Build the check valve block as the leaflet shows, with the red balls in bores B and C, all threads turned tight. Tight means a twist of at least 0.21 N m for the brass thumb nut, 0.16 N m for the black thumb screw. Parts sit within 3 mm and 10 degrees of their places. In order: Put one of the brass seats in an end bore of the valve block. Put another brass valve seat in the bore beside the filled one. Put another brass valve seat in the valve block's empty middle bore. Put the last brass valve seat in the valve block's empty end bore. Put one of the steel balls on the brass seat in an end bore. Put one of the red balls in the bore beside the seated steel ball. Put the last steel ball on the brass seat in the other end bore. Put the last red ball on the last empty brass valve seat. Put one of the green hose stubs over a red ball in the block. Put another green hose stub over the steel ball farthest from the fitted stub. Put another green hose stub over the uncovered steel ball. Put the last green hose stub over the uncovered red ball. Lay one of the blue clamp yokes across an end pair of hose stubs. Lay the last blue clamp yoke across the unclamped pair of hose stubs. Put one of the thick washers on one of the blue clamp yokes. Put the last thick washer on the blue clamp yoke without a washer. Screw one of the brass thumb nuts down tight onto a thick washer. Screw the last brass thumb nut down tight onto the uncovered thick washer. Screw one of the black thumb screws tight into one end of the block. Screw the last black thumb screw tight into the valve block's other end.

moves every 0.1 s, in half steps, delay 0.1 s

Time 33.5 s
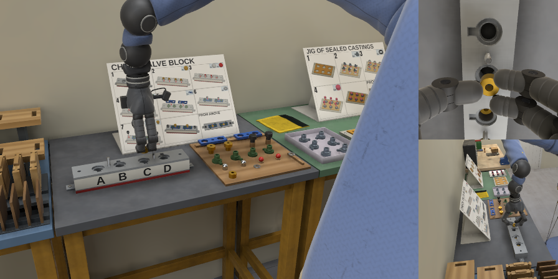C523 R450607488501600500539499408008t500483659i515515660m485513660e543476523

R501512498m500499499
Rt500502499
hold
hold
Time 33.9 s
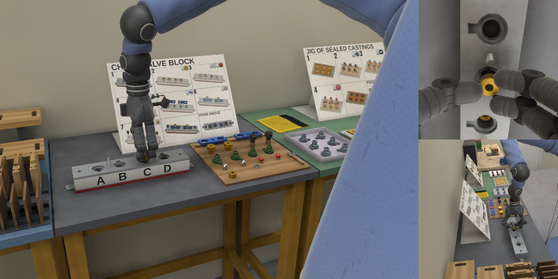C523 R450609488500600499540499408008t500483659i515515660m485513660e543478524

hold
hold
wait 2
R501498498502500501500
R501502498505500503500t500503498
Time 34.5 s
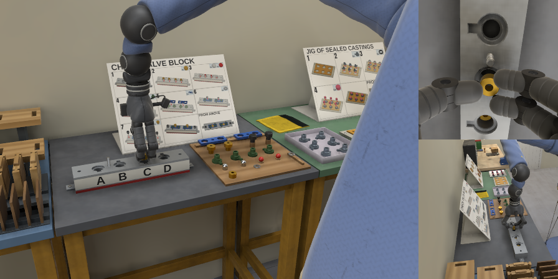C523 R450609488500600500540500408008t500483659i515515660m485513660e543477524

R501506498508500507500
R502508497506500506500
R502508497
R501508498502500501500
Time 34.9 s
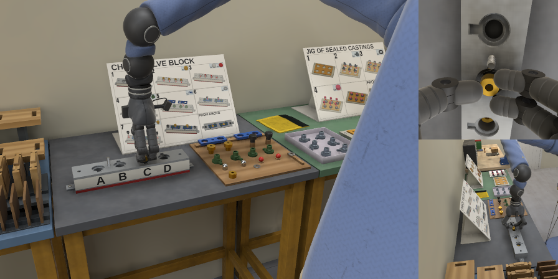C523 R451611488497600503540504408008t500483659i515515660m485513660e543478524

R499508497
R499506497
hold
Rm500498499
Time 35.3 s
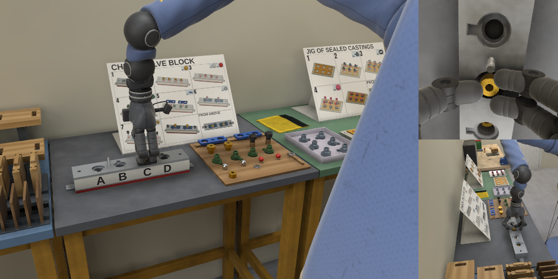C523 R450613488497600504540505408008t500483659i515515660m485513660e543479525

hold
hold
Rt500502499i500498499m500499499
Rt500501500i500499500m500500501
Rt500498500i500502500m500502500
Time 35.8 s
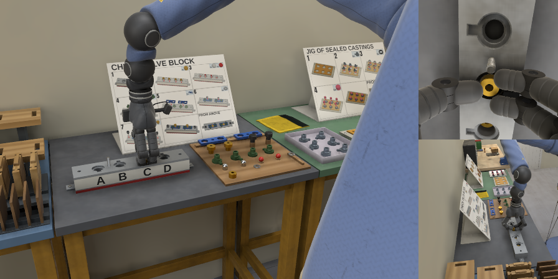C523 R450613488497600504540505408008t500483659i515515660m485513660e543479525

Rt500497500i500503500m500503500
Rt500496500i500504500m500504500
Rt500498500m500504500
hold
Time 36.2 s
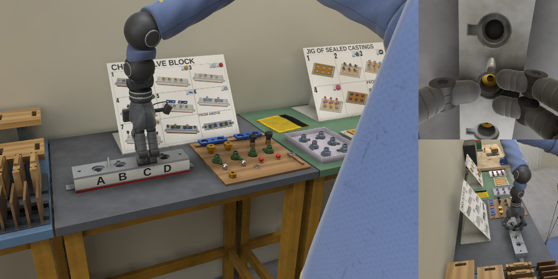C523 R450613488497600504540505408014t500480659i515518660m485516660e543479525

hold
hold
hold
R501482498e502490497
R504464498498500499500t500498500i500502500m500502500e509478496
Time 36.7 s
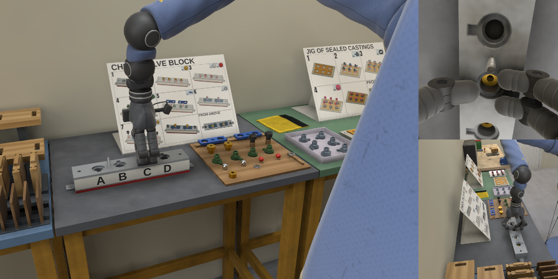C523 R451613488497600504540505408016t500480659i515518660m485518660e543479525

R519452495498506499500
R541452493499512497500m500502500
R572466491499514497500
R597482488498514499500
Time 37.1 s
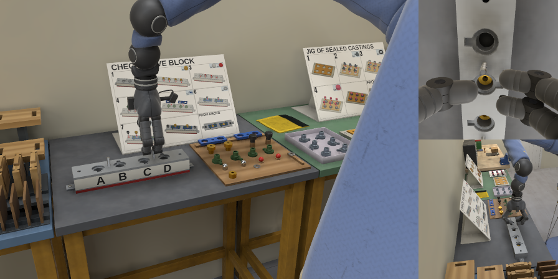C523 R456604488498600503535504406020t500478659i515520660m485520660e548473525

R611492487497514498500e577496539
R611496487498514496500e576496537
R609498487498514496500e573500533
R609500487498514496500e578502533
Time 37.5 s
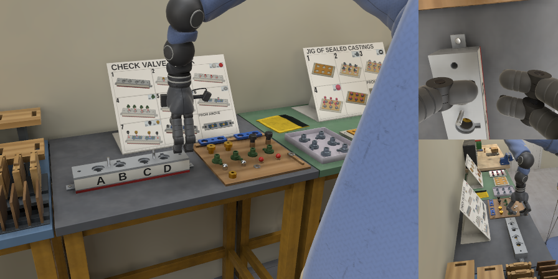C523 R480603486498600502525503403020t500478659i515520660m485520660e564471533

R611504488498514496500e578506533
R609508487498514496500e576512532
R598516487498514496500e565516528
R580524488499514497500
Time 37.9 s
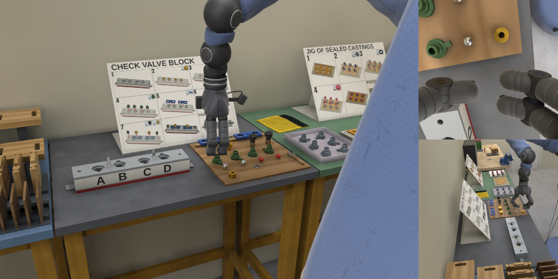C523 R503604483499600501514501401020t500478659i515520660m485520660e580471539

R553530491499514497500
R530532496499512497500
R514524496
R504510498500502500500
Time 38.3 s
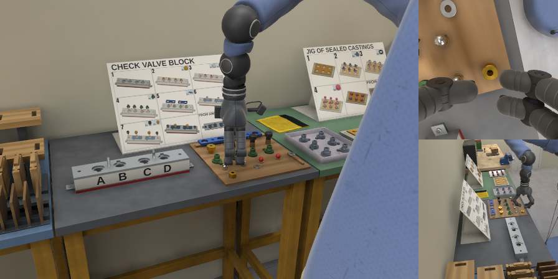C523 R513611483501600500505500400020t500478659i515520660m485520660e587476543

R499502497
hold
hold
hold
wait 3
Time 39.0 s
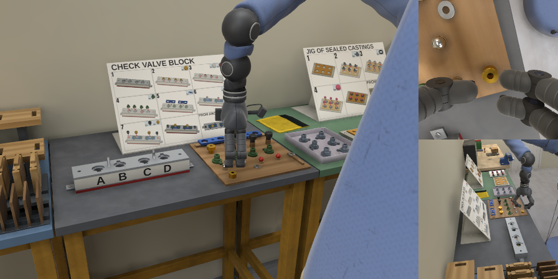C523 R513612483500600500505500400020t500478659i515520660m485520660e587477544

R500520496
R500542496e484530507
R500544496500502500500
R499528497
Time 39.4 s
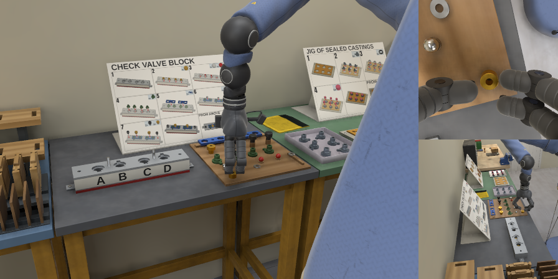C523 R513617482500600500505500400020t500478659i515520660m485520660e585480544

R500514496
hold
hold
Rt500505500i500496500m500496500
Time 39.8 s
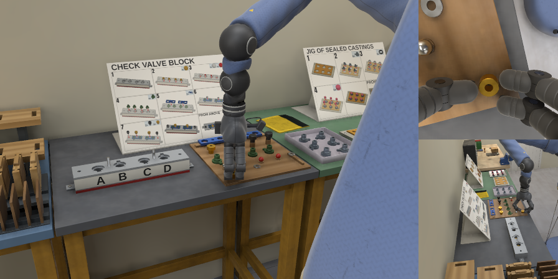C523 R513621482500600500504500400020t500478659i515520660m485520660e583483545

Rt500506500i500495500m500495500
Ri500495500m500495500
Rt500504500i500495500m500495500
Rt500503500i500495500m500495500
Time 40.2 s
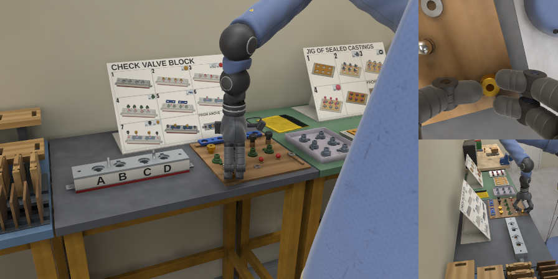C523 R513620482500600500504500400010t500483659i515516660m485516660e583483545

Rt500498500i500500499m500495500
Ri500500499m500498500
Rt500502498i500498498m500499498
Ri500497499
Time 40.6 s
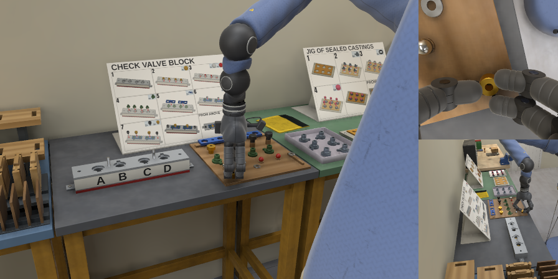C523 R513620482500600500504500400009t500482659i515515660m485512661e583483545

Rm500500499
hold
hold
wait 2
R501492498
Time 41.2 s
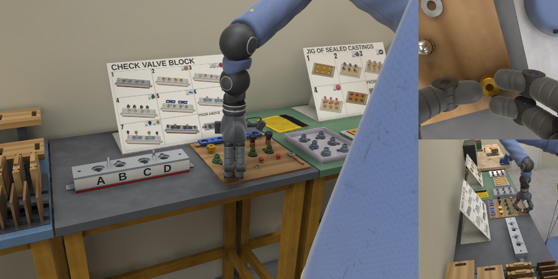C523 R513620482500600500504500400008t500483658i515515660m485512659e583483545

R499482497
R496466500500494500500
R488454500500488500500
R467448504500486500500e499466486
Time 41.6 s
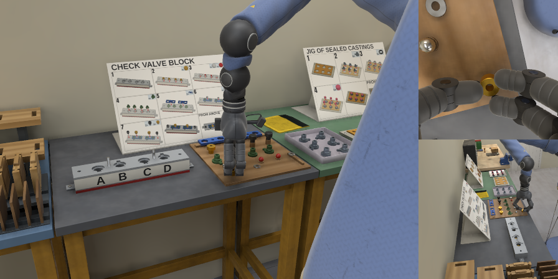C523 R513617482500600500506500400008t500483658i515515660m485512659e584481545

R444450509500486500500i500496498
R422460515500486500500
R411474518500486500500
R406484520500486500500e442492476
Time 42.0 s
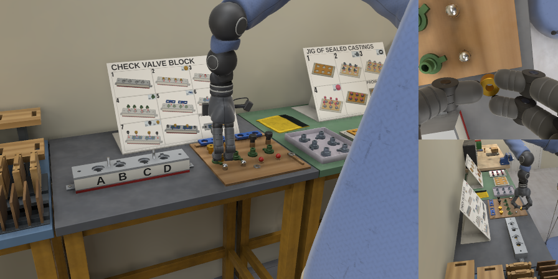C523 R502608485500600500516500401008t500483658i515515660m485512659e581475541

R406492520502486501500t500503499
R406496520502486501500
R408500519502486501500
R417502517502486501500
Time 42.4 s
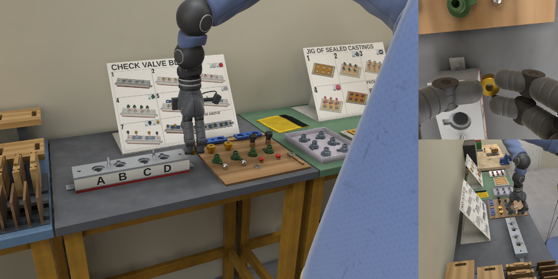C523 R479606490501600500528499404008t500483659i515515660m485512659e564474535

R428504514502486501500t500503498i500495498e449510480
R446506510501486503500e462506483
R461510508501488503500
R480508502501492503500
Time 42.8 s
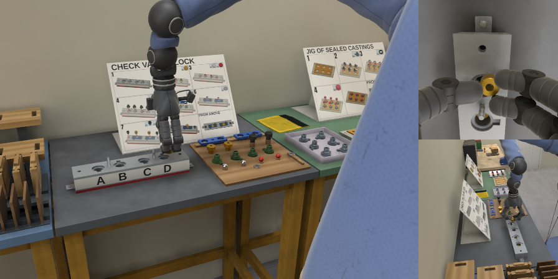C523 R466607493501600500536499407008t500483659i515515660m485512659e557475531

R494506499
R501502498
hold
hold
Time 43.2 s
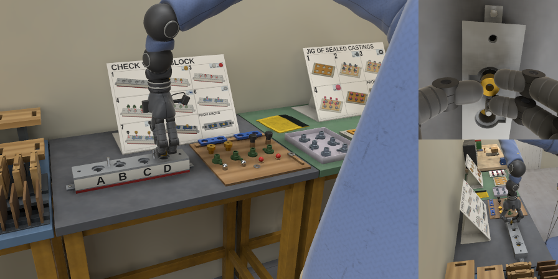C523 R464609494500600500540500408008t500483659i515515661m485512659e555476531

hold
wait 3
R500500496501500498500
R500504496504500498500
R500508496
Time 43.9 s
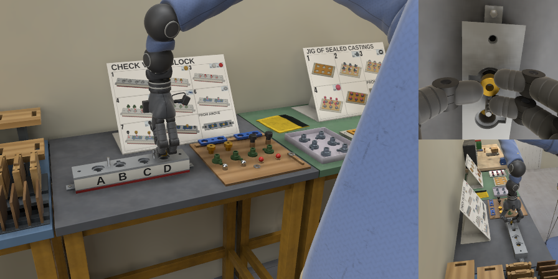C523 R464609494500600500540500408008t500483659i515515661m485512659e555476531

R499508497
R501508498
R501508498
R502508497
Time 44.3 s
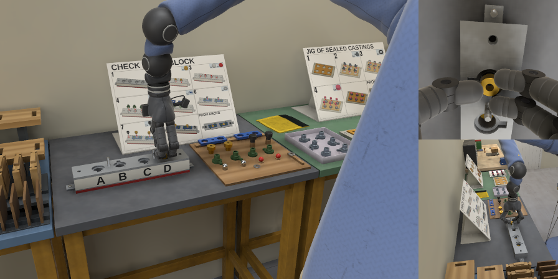C523 R464612494501600501540501408008t500483659i515515661m485512659e553477530

R499504497
R499500497i500495497m500500501
Rt500502499i500496498
hold
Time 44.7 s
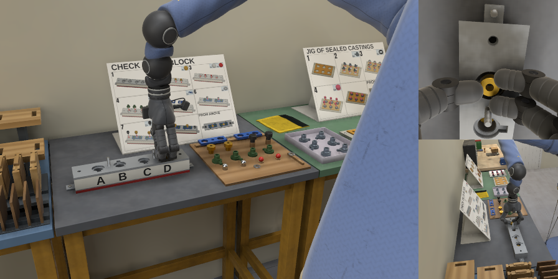C523 R464613494501600501540501408008t500483659i515515661m485512659e553478530

hold
Rt500501499i500498499
Rt500499500i500501500
Rt500498500i500502500m500502500
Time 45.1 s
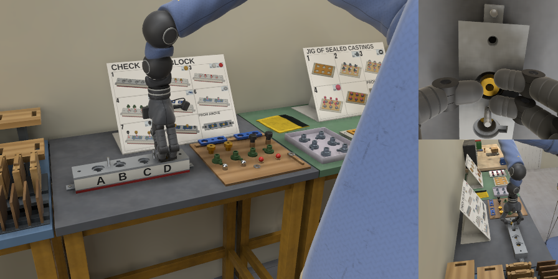C523 R464613494501600501540501408008t500483659i515515661m485512660e553478530

Rt500497500i500504500m500504500
Rt500497500m500506500
Rm500505500
hold
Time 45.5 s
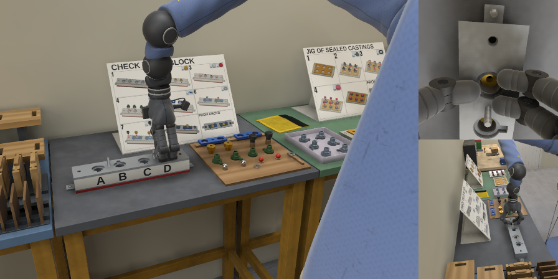C523 R464613494501600501540501408014t500480659i515518661m485516660e553478531

hold
hold
R504484498501490498500
R514470496500478500500
R539468497500474500500
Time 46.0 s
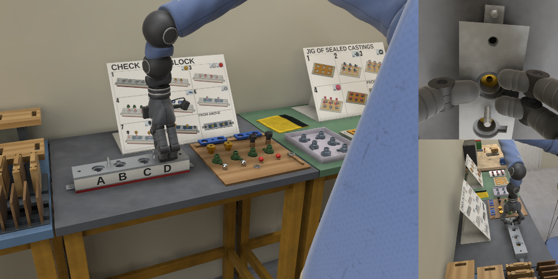C523 R464612494501600501542501409016t500480659i515519661m485518660e553477530

R568476498500474500500e555476517
R591486499498474499500e571478525
R603492497498474499500
R610498496498474499500
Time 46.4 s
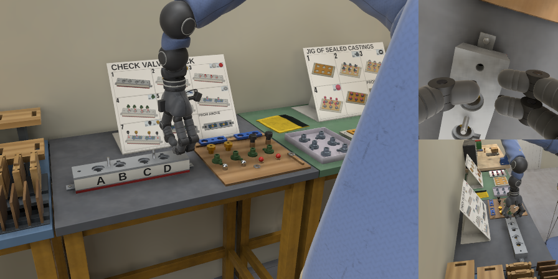C523 R477607494500600501559501419016t500480659i515519661m485518660e564471533

R608500497498474499500
R596508497499474497500e573502526
R580514497499474497500e556504518
R556522495499474497500e537512516
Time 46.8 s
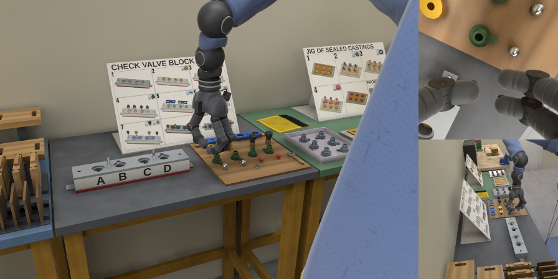C523 R501609494500600501575501434016t500480659i515519661m485518660e585470540

R534526497499476497500e518518513
R515520497500484500500e507516508
R505510499
R501502498
